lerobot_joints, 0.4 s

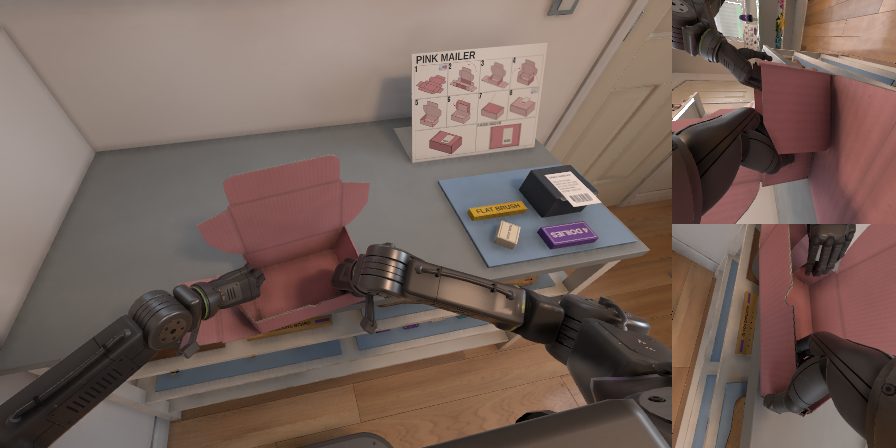R joints 28 40 -59 121 24 -77 8, 414 -115 32, 10 -35 -93, 63 75 -22, 44, tips 13 11 105, 17 68 105, 3 67 105, -11 69 102, -23 70 92. L joints 19 46 -50 111 48 -27 -59, 474 98 40, 69 -10 -71, 3 99 -10, 0, tips 12 -35 104, 17 -44 106, 2 -44 105, -10 -44 102, -24 -39 91. Torso joints 756. Base. Head -11 50. Camera 125 -15 622, 62 -13 -77, -20 -98 0
{"right_j1.pos": 28.3, "right_j2.pos": 40.0, "right_j3.pos": -59.5, "right_j4.pos": 120.8, "right_j5.pos": 24.0, "right_j6.pos": -76.8, "right_j7.pos": 8.0, "right_grip.pos": 55, "right_thumb_x.pos": 12.6, "right_thumb_y.pos": 10.6, "right_thumb_z.pos": 104.7, "right_index_x.pos": 17.3, "right_index_y.pos": 67.6, "right_index_z.pos": 105.1, "right_middle_x.pos": 3.4, "right_middle_y.pos": 67.3, "right_middle_z.pos": 105.4, "right_ring_x.pos": -10.6, "right_ring_y.pos": 68.9, "right_ring_z.pos": 102.2, "right_little_x.pos": -23.1, "right_little_y.pos": 70.1, "right_little_z.pos": 91.8, "left_j1.pos": 18.5, "left_j2.pos": 46.3, "left_j3.pos": -50.2, "left_j4.pos": 110.9, "left_j5.pos": 48.4, "left_j6.pos": -26.8, "left_j7.pos": -59.5, "left_grip.pos": 0, "left_thumb_x.pos": 11.5, "left_thumb_y.pos": -34.7, "left_thumb_z.pos": 103.7, "left_index_x.pos": 17.2, "left_index_y.pos": -44.3, "left_index_z.pos": 105.9, "left_middle_x.pos": 2.3, "left_middle_y.pos": -43.7, "left_middle_z.pos": 105.1, "left_ring_x.pos": -10.3, "left_ring_y.pos": -43.8, "left_ring_z.pos": 101.9, "left_little_x.pos": -23.7, "left_little_y.pos": -38.7, "left_little_z.pos": 91.1, "t1.pos": 756.4, "forward.pos": 0.0, "left.pos": 0.0, "turn_left.pos": 0.0, "pan.pos": -11.5, "tilt.pos": 50.4}

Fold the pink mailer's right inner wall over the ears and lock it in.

{"right_j1.pos": 26.2, "right_j2.pos": 48.2, "right_j3.pos": -58.1, "right_j4.pos": 121.5, "right_j5.pos": 32.5, "right_j6.pos": -59.7, "right_j7.pos": -0.8, "right_grip.pos": 60, "right_thumb_x.pos": 12.6, "right_thumb_y.pos": 8.6, "right_thumb_z.pos": 104.7, "right_index_x.pos": 17.3, "right_index_y.pos": 70.6, "right_index_z.pos": 105.1, "right_middle_x.pos": 3.4, "right_middle_y.pos": 70.3, "right_middle_z.pos": 105.4, "right_ring_x.pos": -10.6, "right_ring_y.pos": 70.0, "right_ring_z.pos": 102.2, "right_little_x.pos": -23.1, "right_little_y.pos": 72.0, "right_little_z.pos": 91.8, "left_j1.pos": 18.9, "left_j2.pos": 46.0, "left_j3.pos": -50.9, "left_j4.pos": 109.7, "left_j5.pos": 49.3, "left_j6.pos": -26.3, "left_j7.pos": -60.3, "left_grip.pos": 0, "left_thumb_x.pos": 16.7, "left_thumb_y.pos": -63.7, "left_thumb_z.pos": 87.2, "left_index_x.pos": 15.9, "left_index_y.pos": -24.2, "left_index_z.pos": 96.0, "left_middle_x.pos": 3.8, "left_middle_y.pos": -35.4, "left_middle_z.pos": 100.5, "left_ring_x.pos": -10.2, "left_ring_y.pos": -40.4, "left_ring_z.pos": 100.0, "left_little_x.pos": -21.6, "left_little_y.pos": -37.9, "left_little_z.pos": 90.5, "t1.pos": 755.9, "forward.pos": 0.0, "left.pos": 0.0, "turn_left.pos": 0.0, "pan.pos": -11.4, "tilt.pos": 50.4}
